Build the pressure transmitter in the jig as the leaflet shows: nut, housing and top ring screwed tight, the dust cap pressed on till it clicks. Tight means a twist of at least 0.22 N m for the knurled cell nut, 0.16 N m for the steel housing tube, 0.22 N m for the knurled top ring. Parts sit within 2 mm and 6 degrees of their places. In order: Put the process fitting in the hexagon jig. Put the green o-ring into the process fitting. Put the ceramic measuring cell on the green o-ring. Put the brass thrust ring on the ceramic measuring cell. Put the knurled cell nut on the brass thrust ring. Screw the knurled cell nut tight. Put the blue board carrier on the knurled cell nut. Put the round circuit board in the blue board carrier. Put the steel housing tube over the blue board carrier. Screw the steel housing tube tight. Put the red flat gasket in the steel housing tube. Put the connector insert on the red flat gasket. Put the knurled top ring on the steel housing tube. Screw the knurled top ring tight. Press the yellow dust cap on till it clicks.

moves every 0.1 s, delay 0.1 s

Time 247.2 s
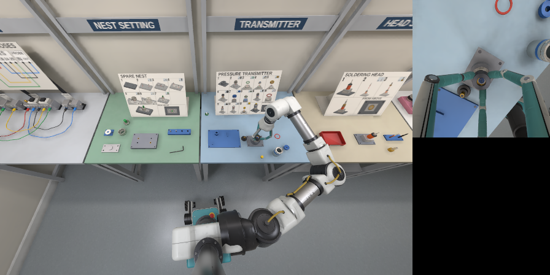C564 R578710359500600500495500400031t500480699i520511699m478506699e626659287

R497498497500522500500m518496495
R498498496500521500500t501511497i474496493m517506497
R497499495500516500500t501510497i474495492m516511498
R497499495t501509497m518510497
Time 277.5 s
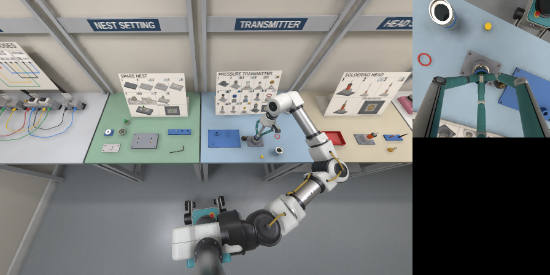C564 R578704359498600496401499513007t500489699i510505699m493504699e625653289

hold
Rt501505498m503498499
Rt500502500i496497499m501499500
Rt500499500i501500500m499500500
Ri501501500m499501500
R499499499t500499500i502501500m498501500
Rt500498500i502501500m497502500
Rt500496500i503502500m495503501
Rt500488500i508505500m488507501
Rt500481500i514508500m481511501
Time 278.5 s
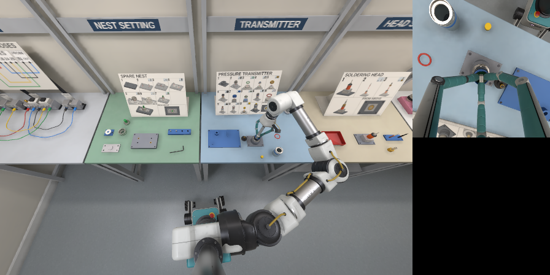C564 R578704359498600496401499513011t500487699i511506699m491505698e625653289

Rt500473500i521512500m474515501
Rt500478501i517510501
Rt500495501i506504501m495503501
Rt500505501i499500501m503498501
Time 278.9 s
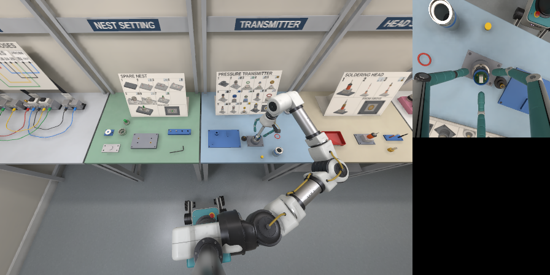C564 R578704359498600496401499513065t500459699i532518699m466520699e625653289

hold
Rm503498500
hold
hold
R499491498501498500500
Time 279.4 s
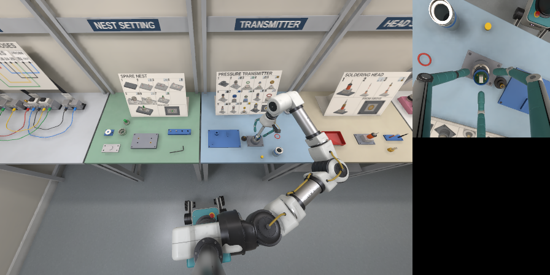C564 R578704359498600496401499513056t500466700i530517700m471517700e625653289

R500482498502496500500
R504477493505487498500
R510479487510476496500
R516484481514464493500
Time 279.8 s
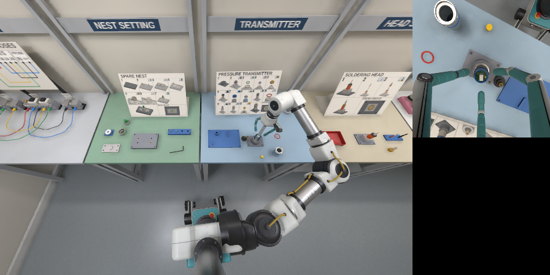C564 R579700358500600499400500504056t500466700i530517700m471517700e627652286

R520489478516456490500
R522494476514451487500
R522498477511448485500
R522500478506445483500
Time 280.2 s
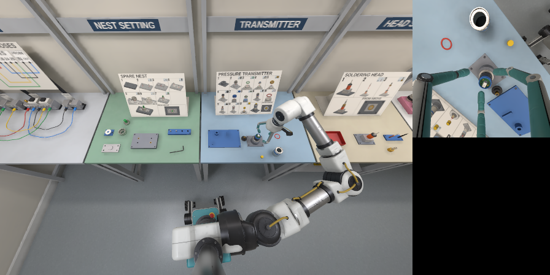C564 R586696353507598518410514458056t500466700i530517700m471517700e634650271

R522502478501443483500
R523503479495442484500
R524504480490442486500
R524505482486443489500
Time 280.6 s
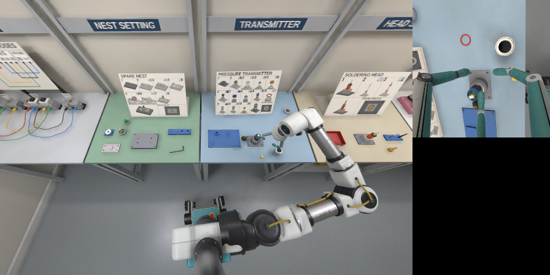C564 R594697347511596524457526414056t500466700i530517700m471517700e637649260

R525507483484445493500
R525508483482448498500
R525510483482453502500
R522510485485463504500
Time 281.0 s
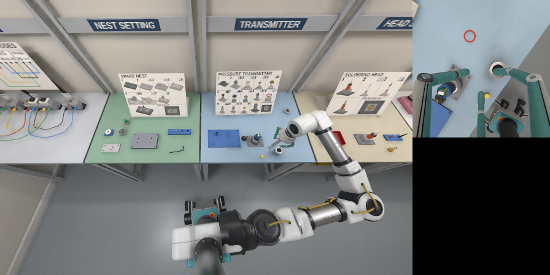C564 R602700341506599511517510402056t500466700i530517700m471517700e638649256

R518511487489475504500
R512508490494486503500
R507504494
hold
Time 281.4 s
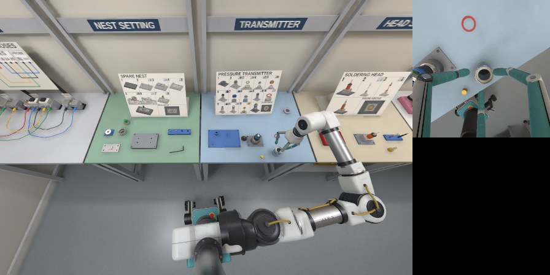C564 R607704336501600501543500409056t500466700i530517700m471517700e638649254

hold
hold
R500508498
R500517498
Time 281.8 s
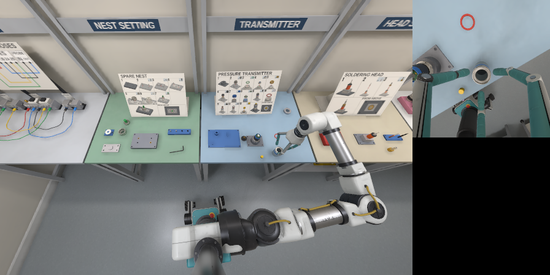C564 R608705336500600500544500410056t500466700i530517700m471517700e638649254

R500523498
R500521499
R499514499
hold
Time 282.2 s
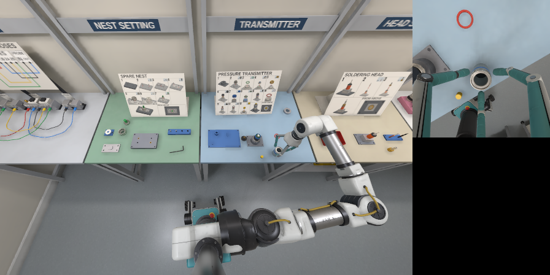C564 R608712336500600500544500410056t500466700i530517700m471517700e639649252

hold
hold
hold
Rt500505500i495497500m505497500
hold
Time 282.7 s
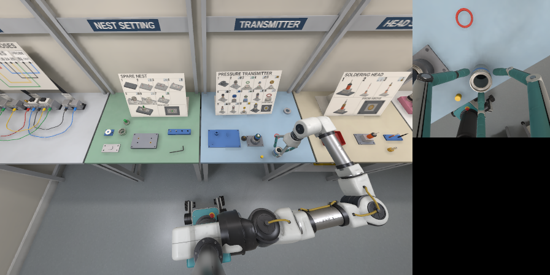C564 R608713336500600500544500410053t500467700i529517700m472516700e639649252

Rt500505500i495497500m505497500
Rt500505500i495497500m505497500
Rt500501500i495497500m505497500
Rt500502499i497498499m502499499
Rt500512496i485491495m514492495
R499499499t500523493i472484489m527485490
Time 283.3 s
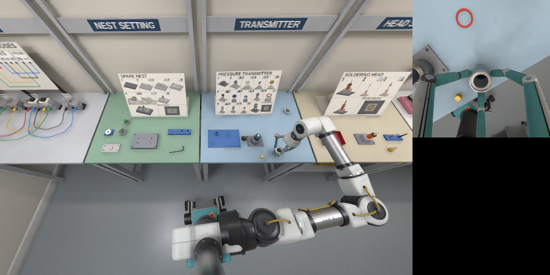C564 R608713336500600500544500410043t500471700i524514700m477513700e639649252

Rt500529490i464479484m535480485
hold
R499494499500497500500t500527492
R498485499500491500500t500526492
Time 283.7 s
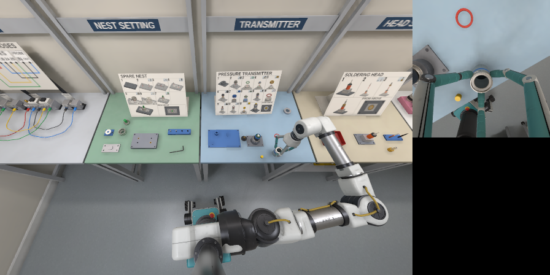C564 R608713336500600500544500410039t500474698i523514699m478513699e639649252

R495475502500479500500
R490469505500464500500
R486466509500452500500
R483468511500444500500
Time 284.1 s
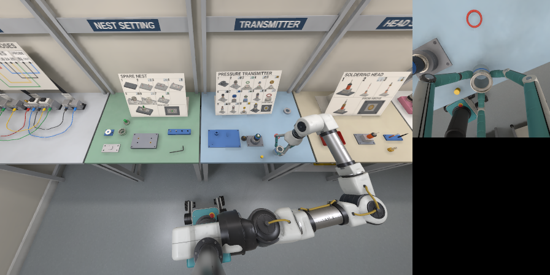C564 R607706337500600500566500425039t500475698i523514700m478513699e638649256

R482470512500440500500
R481473512500438500500e494500525
R480476512500437500500e494498525
R480478513500437500500e493497524
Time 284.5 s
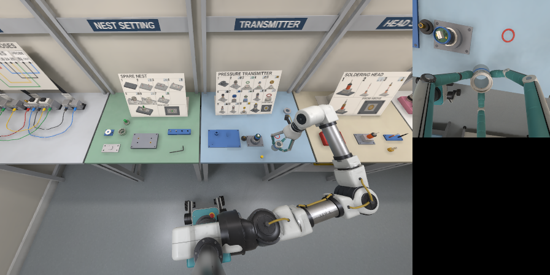C564 R602698341500600500597500474039t500475698i523514700m478513699e636650262

R480480513500437500500
R479481514500437500500t500525492m535480484
R478482514500437500500
R477483515500437500500
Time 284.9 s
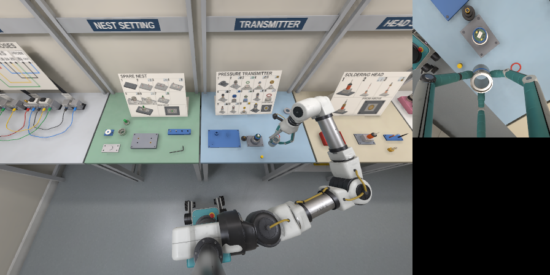C564 R595691346500600500586500552039t500474698i523514700m478513699e633649273

R475485516500437500500
R473487517500437500500
R472491518500438500500i464480484m535480485
R470496519501441500500e486498525
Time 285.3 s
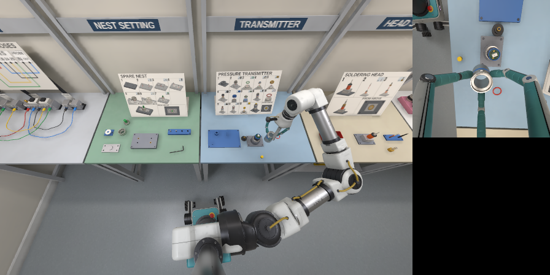C564 R587687351500600499531501595039t500474698i523513700m478513699e628649283

R472502518501451500500
R476507515501466500500
R483508510500481500500
R491506505500491500500
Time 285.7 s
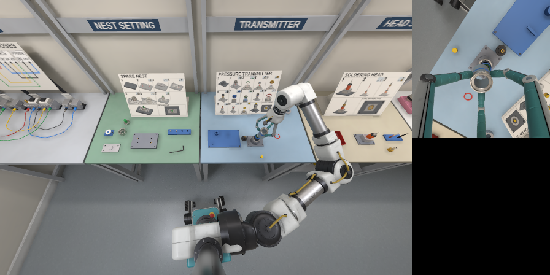C564 R579688358500600500480500598039t500474698i523514699m478513699e625649290

hold
hold
hold
hold
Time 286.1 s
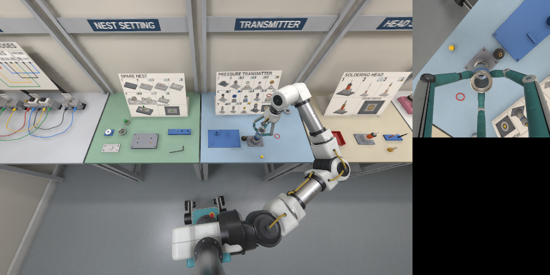C564 R578690359500600500475500597039t500474698i523514699m478513699e624649290

hold
R500499498502500501500
R500500498
R500502498
R499504498
